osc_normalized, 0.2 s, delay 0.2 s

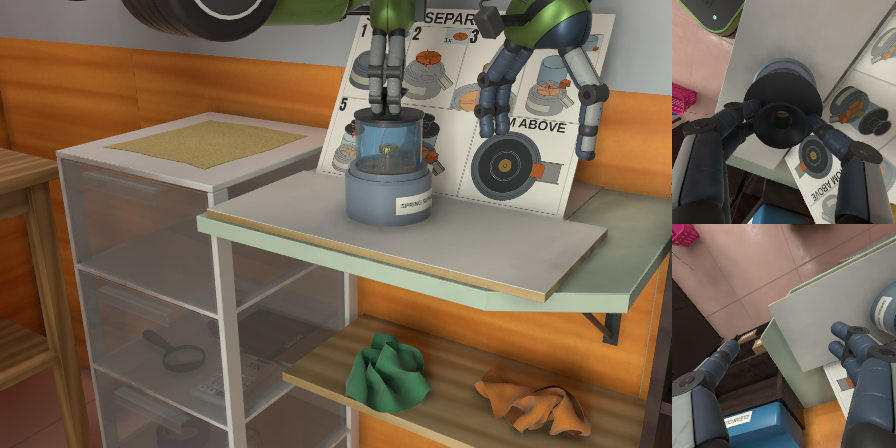R 651 -246 177, 0 0 -100, -3 100 0, 101, tips 0 -59 145, 12 59 146, -12 58 147. L 664 20 169, -3 -1 -100, 72 69 -3, 48, tips 0 32 145, 12 -33 147, -12 -32 147. Camera 88 -741 354, 50 79 -35, 84 -54 -2

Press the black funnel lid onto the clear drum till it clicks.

[0.000, 0.000, 0.000, 0.000, 0.000, 0.000, -0.61, 0.000, 0.000, 0.000, 0.000, 0.000, 0.000, 0.000, 0.000, 0.000, 0.000, 0.000, 0.000, 0.000, 0.000, 0.000, -0.11, 0.000, -0.020, 0.000, 0.000, 0.000, 0.000, 0.000, 0.000, 0.000]
